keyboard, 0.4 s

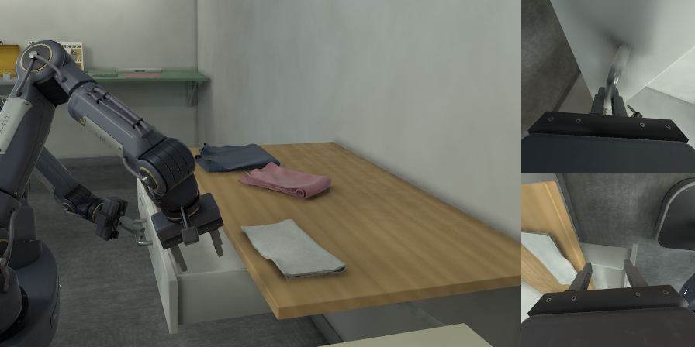R -98 428 906, 19 89 42, -90 32 -28, 60. L -312 565 1335, 86 22 -47, 29 -95 9, 12. Base. Camera 1354, 1 28 96, 100 -3 0

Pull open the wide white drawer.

L> a49 s15 x3
